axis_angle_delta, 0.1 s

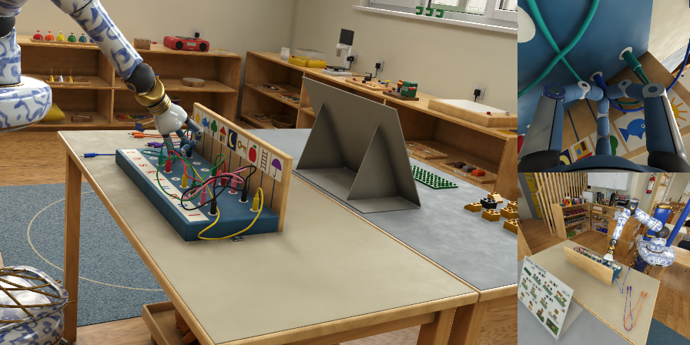R 400 -420 809, 65 -11 -75, 76 13 64, 4, tips 0 -10 130, 11 5 131, -7 3 132. Base. Camera -654 -1544 1244, 73 61 -30, 66 -74 12

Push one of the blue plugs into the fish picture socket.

position: -0.3 0.1 0.7; rotation: -0.56 -0.82 -0.13 0.1; gripper: 2.6; thumb: 0.0 -1.1 0.3; index: 0.8 0.6 0.1; middle: -1.2 0.8 0.1
base: 0.0 0.0 0.0
